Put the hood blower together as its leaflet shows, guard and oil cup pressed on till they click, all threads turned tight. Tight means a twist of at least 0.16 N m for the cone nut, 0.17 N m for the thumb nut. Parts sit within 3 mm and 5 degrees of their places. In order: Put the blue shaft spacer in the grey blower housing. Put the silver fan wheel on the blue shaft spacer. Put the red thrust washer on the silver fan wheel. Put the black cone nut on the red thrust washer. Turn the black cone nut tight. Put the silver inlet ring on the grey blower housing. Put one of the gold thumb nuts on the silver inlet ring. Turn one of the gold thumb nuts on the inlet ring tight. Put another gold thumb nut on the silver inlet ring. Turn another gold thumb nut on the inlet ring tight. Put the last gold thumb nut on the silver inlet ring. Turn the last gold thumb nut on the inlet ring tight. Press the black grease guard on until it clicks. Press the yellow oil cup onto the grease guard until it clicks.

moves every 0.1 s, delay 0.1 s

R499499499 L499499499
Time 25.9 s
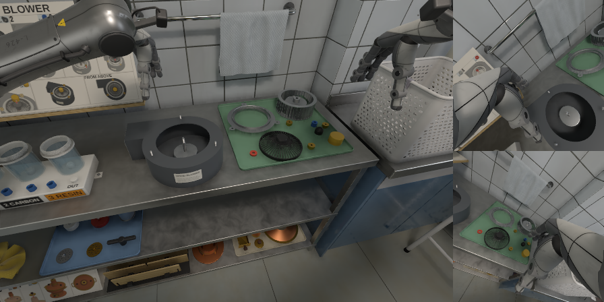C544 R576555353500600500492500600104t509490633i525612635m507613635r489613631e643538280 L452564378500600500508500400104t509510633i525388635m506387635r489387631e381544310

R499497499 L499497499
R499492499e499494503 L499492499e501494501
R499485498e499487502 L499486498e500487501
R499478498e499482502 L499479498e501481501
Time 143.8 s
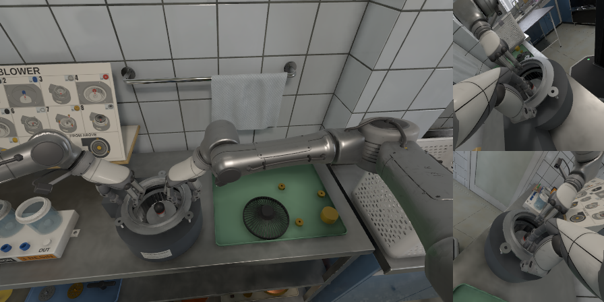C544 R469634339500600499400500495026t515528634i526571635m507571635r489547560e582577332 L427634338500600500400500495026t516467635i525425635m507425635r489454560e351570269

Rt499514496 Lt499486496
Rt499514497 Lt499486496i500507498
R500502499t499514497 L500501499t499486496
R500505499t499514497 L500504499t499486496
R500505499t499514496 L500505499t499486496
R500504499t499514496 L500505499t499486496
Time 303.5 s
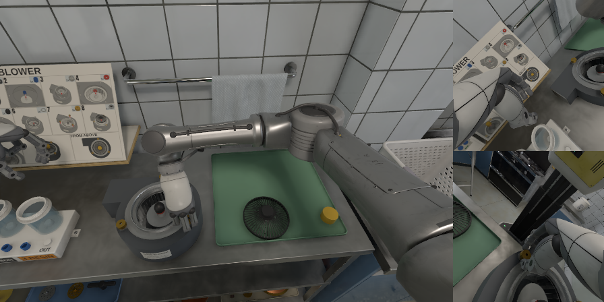C544 R473639327500600500526500403018t516532634i526567635m507566635r489543569e545571337 L380598339500600500474500403040t514478634i525421635m507421635r489457571e347528232

R501499500500547500500t500511497i499493498m499494497r500500497e541506501
R502500500500554500500t501512497i499492498m499493497r500500497
R502499500500555501500t501514496i499491497r500500497e552502497
R501499500500555501500t501515496m500492497r500501497
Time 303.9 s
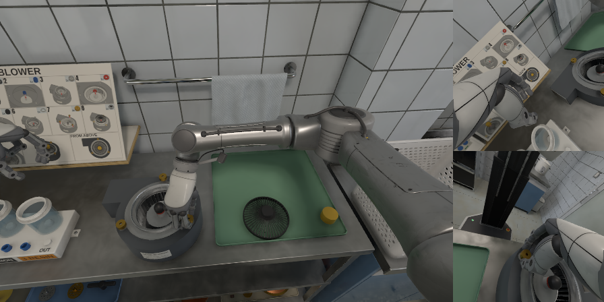C544 R472639327501600500458501409017t516533634i526567635m506566635r489543565e560573337 L380598339500600500474500403040t514478634i525421635m507421635r489457571e346528232

R502500500500554501500t501514496i498491497r500501497
R502500500500552501500t501514496e540512489
R502500499500551501500t501514496r500501498e534537482
R502499499501553502500t501514496
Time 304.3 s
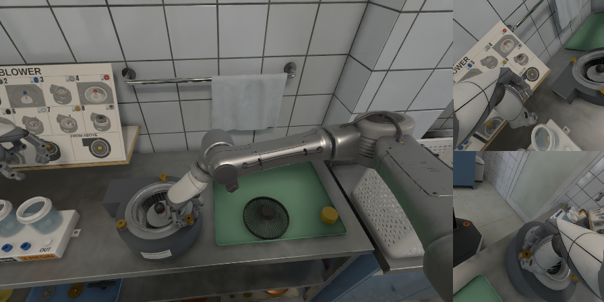C544 R472639327502600499406502467017t516533634i526567635m507566635r489544562e579574334 L380598339500600500474500403040t514478634i525421635m507421635r489457571e347528232

R502499499501555502500t500514496r500501499
R501500499501555501500t500514496r500502499
R501500499501555500500t500514496
R501499499501555500500t500514496m500493497
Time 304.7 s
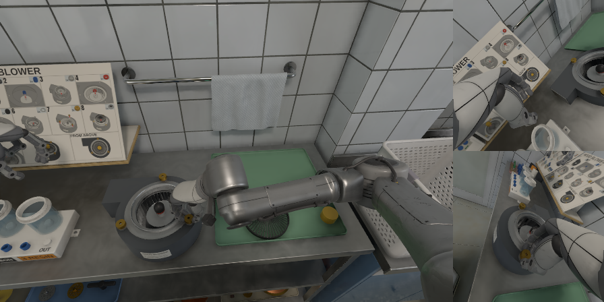C544 R472639327500600498411501546017t516533634i526567635m507566635r489546560e584597324 L380598339500600500474500403040t514478634i525421635m507421635r489457571e346528232

R501499499502551500500t500510497i499493498m500495498e460533487
R501499499502530499500t500503499i500498499m500499499
Rt500500499i500501500m500501500r500499500
Rt500500499
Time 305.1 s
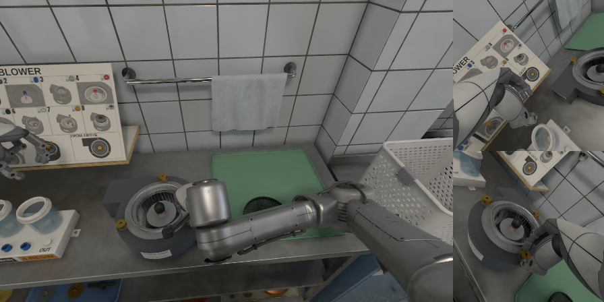C544 R473639327500600499450501587019t515531634i526567635m507566635r489547560e572611318 L380598339500600500474500403040t514478634i525421635m507421635r489457571e347528232

R502498499500494500500t500500499i500502500m500501500
R501498499500474500500t500500501m500501500
R500498499500455500500t499497501i500504500m500503500
R501498499500447501500t499496500i500504500m500504500e535453519
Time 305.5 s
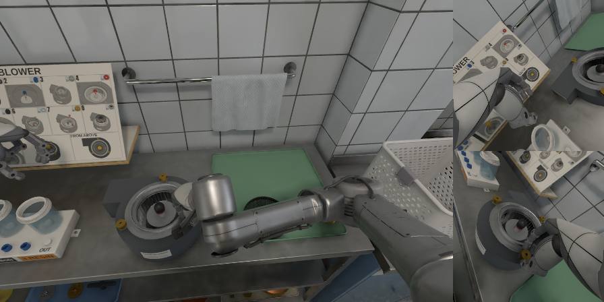C544 R473639327501600499436501577021t515530633i526569635m507568635r489546560e575608320 L380598339500600500474500403040t514478634i525421635m507421635r489457571e347528232

R502497500499445501500t500497500
R502497500499445501500t500499500i500502500m500502500r500500501
R501498499498446502500t500501500m500503500r500499504
R500497500498449502500m500505501e481446521
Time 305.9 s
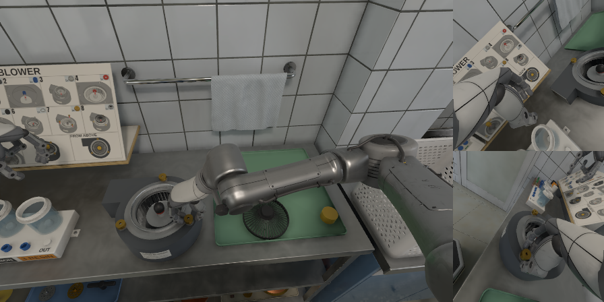C544 R473639327502600501400502496028t515527634i526573635m507569634r489546561e585585329 L380598339500600500474500403040t514478634i525421635m507421635r489457571e346528232

R500497501499450501500m500506501
R499497500499449501500
R499497498498447500500r500499501
R500498497498445500500m500499500r500499504
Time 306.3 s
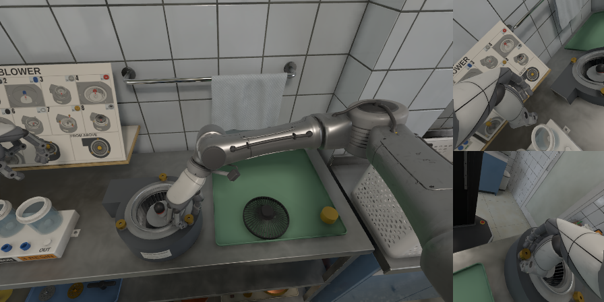C544 R472638328500600501431501427030t515528634i526573635m507575635r489545564e574569336 L380598339500600500474500403040t514478634i525421635m507421635r489457571e347528232

R500499497499445500500i500499500r500499507
R501500497500445499500t501504500i500496500m500495500
R501500498500448499500m500495500e447496498
R501500498500465499500i500495500m500495500
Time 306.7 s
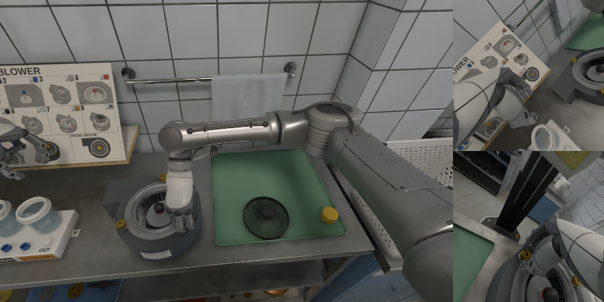C544 R472638327499600500497500400027t515529634i526572635m507573635r489544570e553570337 L380598339500600500474500403040t514478634i525421635m507421635r489457571e347528232

R501500498500486499500t500503501i500495500m500495500
Rt500498500i500495500m500495500
R502499499i499500500m500495500
Rt501505499i499499499m500499499
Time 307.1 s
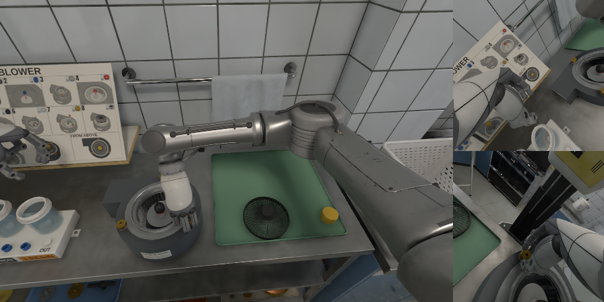C544 R473639327499600499528499404020t515530635i526567636m507567636r489544571e545569337 L380598339500600500474500403040t514478634i525421635m507421635r489457571e347528232

Rt501512498i499496499m500496498r500500498
R500500500500502500500t501510498m500497498r500500497
R501500499500520500500t501510498i499495499m500495498r500500497
R501499499501542500500t501511498i499493498m500494498r500500497e537504502
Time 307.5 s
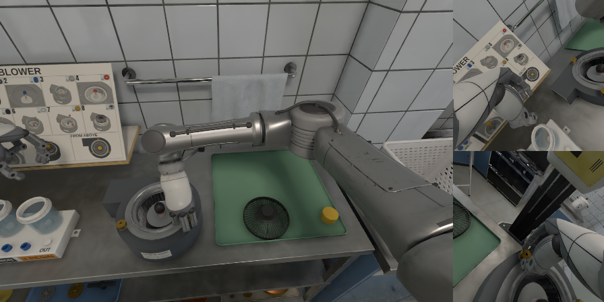C544 R473639327500600499526499404018t516532634i526567636m507567635r489544569e545569337 L380598339500600500474500403040t514478634i525421635m507421635r489457571e347528232

R502499499500553500500t501512497m500494498r500500497
R502500500500555501500t501514496i498492497m500494497r500500497e550501499
R501500500500555501500t501516495i498492497m499493497r500500497
R502500500500555501500t501516495i498491497r500501497
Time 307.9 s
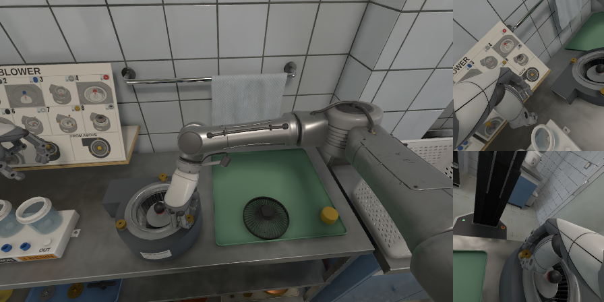C544 R472639327501600500456501410017t516533634i526566635m507566635r489544566e563570337 L380598339500600500474500403040t514478634i525421635m507421635r489457571e346528232

R502500500500552501500t501516495r500501497
R502500499500549501500t501515495i498490497m500493497r500501497e534517489
R501500499500549501500t501515495r500501498
R501500499501550502500t500515495e519556478
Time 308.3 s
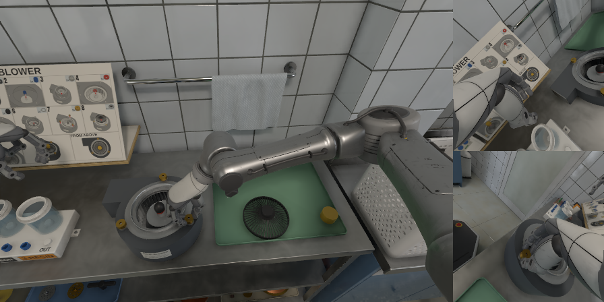C544 R473639327502600499403502476016t516534634i526567635m506566635r489545561e581571335 L380598339500600500474500403040t514478634i525421635m507421635r489457571e347528232

R501499498501552502500t500515496r500501499
R501499499501555501500t500516496m500494498
R501500499501555500500t500515496
R501499499502555500500t500516495
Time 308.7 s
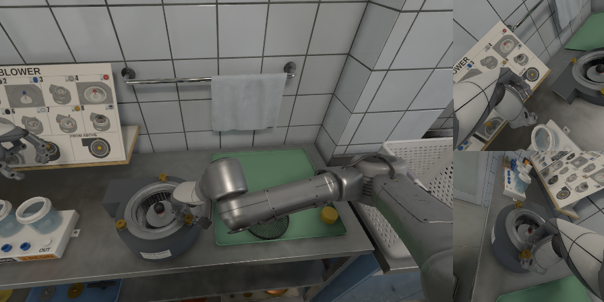C544 R472639327500600498415501553016t516533634i526566635m506566635r489546560e583595325 L380598339500600500474500403040t514478634i525421635m507421635r489457571e346528232

R501499499502543499500t500508498i499495499m500497499
R501499499501521499500t500500499i500501500m500500499
Rt500499500m500501500
R501499500501499499500i500501500
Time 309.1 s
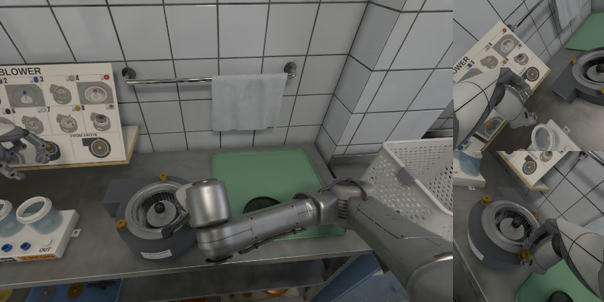C544 R473639327499600499450501587018t516532634i526567636m506566635r489546560e572610319 L380598339500600500474500403040t514478634i525421635m507421635r489457571e347528232

R501498500501486500500t500499500i500501500m500501500e511487507
R501498499500465500500i500502500m500501500
R501498499500451500500t499496500i500506500m500505500r500500501
R501497499500446501500i500506500m500506500r500498505e531450518
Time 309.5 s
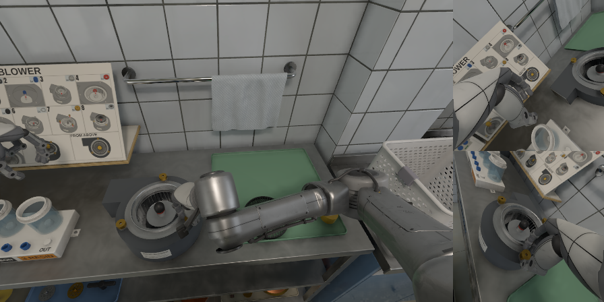C544 R473638327501600499424501565022t515530634i526569636m506568635r489546560e577604322 L380598339500600500474500403040t514478634i525421635m507421635r489457571e347528232

R501497499499445501500t500498500i500504500r500499506
R501498500498445501500r500499506
R500497500498448502500m501504501r500499506
R500496501499451502500m501505502e476450518
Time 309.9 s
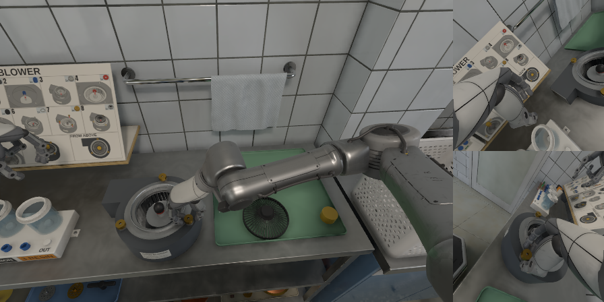C544 R473639327502600500401502488028t515527634i526574636m506570634r489545567e584580331 L379598339500600500474500403040t514478634i525421635m507421635r489457571e346528232

R499497501499452501500m501506502r500499503e469476512
R500498499499449501500
R500497498498446501500m500501500r500500501
R500498497498445500500m500498500
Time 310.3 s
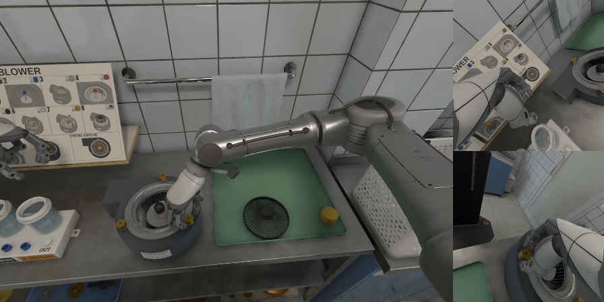C544 R473638327500600501436501423031t515528634i526574636m507576636r489543571e573567337 L380598339500600500474500403040t514478634i525421635m507421635r489457571e347528232

R500499497499445499500t500502500i500497500m499496500e444502502
R500500498500445499500t501505500i500495500m500494500
R500500498500452499500i500495500m500494500e451497497
R501499498500472499500t501504500i500494500m500494500
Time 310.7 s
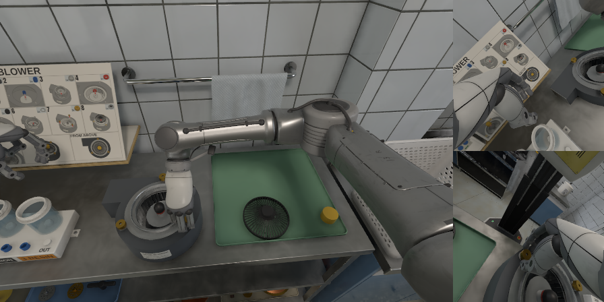C544 R472639327499600499512499401024t515531634i526570636m507571636r489544571e552569338 L380598339500600500474500403040t514478634i525421635m507421635r489457571e347528232

Rt500499500i500494500m500494500
R502499499501498499500i500499500m500494500
Rt500505499i499497499m500498499
Rt501513497i499495498m500496497r500500498
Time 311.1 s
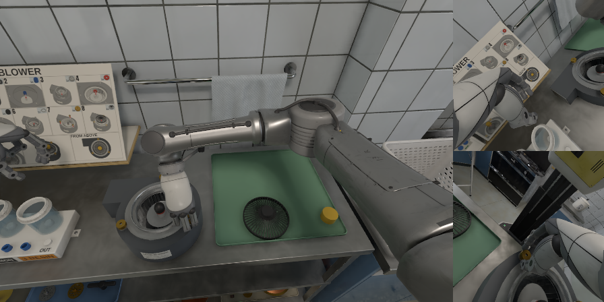C544 R473639327500600499527500404020t515530634i526567636m507566636r489544571e545568337 L380598339500600500474500403040t514478634i525421635m507421635r489457571e347528232

Rt502519495i498492497m499493496r500500497
R501499499500506500500t501513497i499494498m499494497r500500497
R501499499500526500500t501511497r500500497
R501499499500544500500t501511497i499493498r500500497e538504502
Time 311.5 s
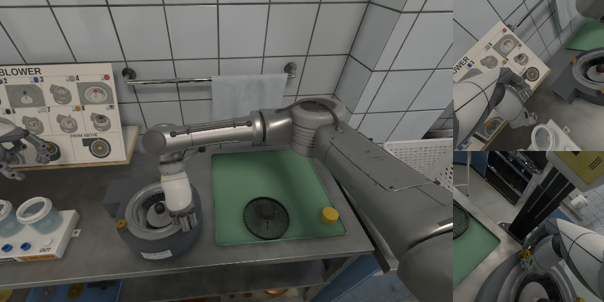C544 R473639327500600500519500402017t516533634i526567635m506566635r489544568e545568337 L380599339500600500474500403040t514478634i525421635m507421635r489457571e347528232

R502499499500551501500t501513496m500493497r500500497e546499502
R501499500500552501500t501515496i498492498r500500497
R501499500500552501500t501516495i498491497m500492497r500501497
R502500500500552501500t501516495r500501497
